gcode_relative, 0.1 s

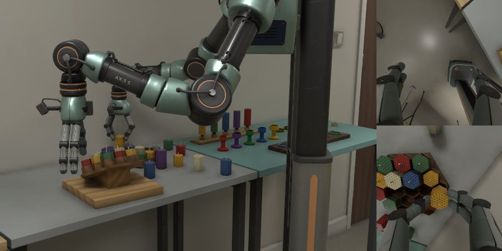R 524 -453 89, 0 0 -100, 96 -28 0, 29, tips 0 -23 145, 12 23 146, -12 23 146. L 497 410 249, 0 0 -100, 0 -100 0, 126, tips 0 75 145, 12 -74 147, -12 -74 147. Base. Camera 206 1664 608, 3 -98 -22, -100 -3 1

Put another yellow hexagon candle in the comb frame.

T1 G91 G1 X-0.3 Y-0.2 Z-5.3 A0.0 B0.0 C0.0 S13.6
